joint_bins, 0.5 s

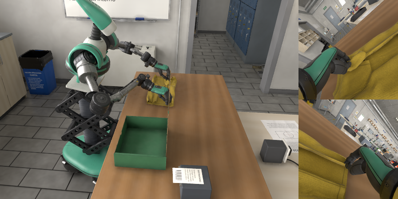R joints 51 53 -59 125 5 -74 73, 551 -166 823, 37 -4 -93, 92 -10 37, 0, tips 15 46 121, 21 54 125, 5 53 124, -13 49 122, -28 51 109. L joints 54 56 -57 128 17 -70 64, 533 148 835, 29 -1 -96, -96 7 -29, 0, tips 19 -53 119, 20 -63 127, 5 -49 122, -13 -50 122, -28 -52 109. Torso joints 179. Base. Camera 558 -1509 1597, -8 87 -49, 100 9 1

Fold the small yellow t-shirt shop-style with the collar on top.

130 130 128 130 134 126 128 0 124 93 147 129 152 138 127 142 133 128 138 128 128 138 128 126 129 127 132 126 125 129 0 123 164 146 129 106 137 127 114 133 128 119 128 128 120 128 128 128 128 128
